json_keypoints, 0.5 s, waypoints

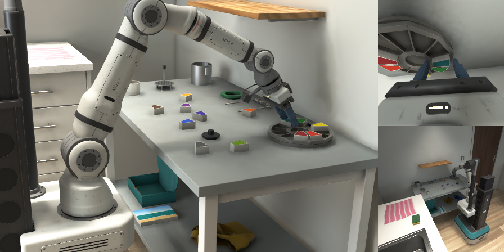R 696 -20 40, 52 -4 -85, 8 100 0, 59. Base. Camera -192 -1280 498, 38 87 -31, 92 -40 1
{"arm": {"points": [634.2, -14.7, 142.0, 693.3, -58.9, 39.5, 699.4, 19.9, 39.5]}, "base": [0.0, 0.0, 0.000]}

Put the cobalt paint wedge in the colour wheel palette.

{"arm": {"points": [618.2, -3.0, 165.2, 676.9, -49.3, 63.4, 678.3, 29.5, 59.0]}, "base": [-0.2, 0.0, 0.000]}
